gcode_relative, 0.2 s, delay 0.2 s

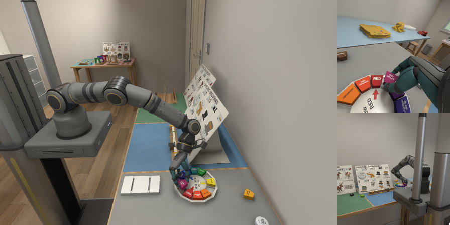R 530 -213 830, 23 -42 -88, -88 -48 0, 16, tips 13 18 104, 12 56 105, 5 37 53. Base. Camera 484 -692 1386, 0 88 -47, 100 -2 -2

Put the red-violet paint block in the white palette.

G91 G1 X1.1 Y-0.5 Z-7.7 A-0.6 B-0.4 C0.0 S1.4
